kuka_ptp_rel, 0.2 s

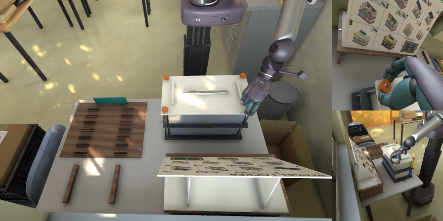R joints -70 71 -51 100 36 19 52, 528 180 252, -1 0 -100, 80 -60 -1, 31, tips 15 24 124, 23 71 125, 6 69 125, -10 40 65, -22 39 59. Torso joints 924. Base. Camera 999 -123 917, -57 -6 -82, -3 100 -6

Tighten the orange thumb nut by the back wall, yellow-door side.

PTP_REL {A1 14.83, A2 -9.07, A3 15.74, A4 4.47, A5 -12.11, A6 -16.40, A7 -15.56}
GRIP(31.9)
